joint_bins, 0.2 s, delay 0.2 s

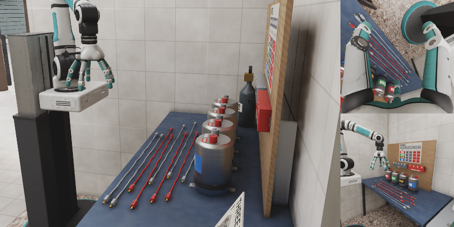R joints 45 -16 128 0 68 -135, 292 -232 373, 0 0 -100, 0 100 0, 158, tips 0 -90 147, 85 -28 147, 53 73 147, -53 73 147, -85 -28 147. Torso joints 661. Base. Camera 868 -1380 635, -21 93 -29, 97 23 0

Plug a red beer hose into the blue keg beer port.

128 128 128 128 128 128 255 128 128 128 128 128 128 128 128 128 128 128 128 128 128 128 114 128 128 128
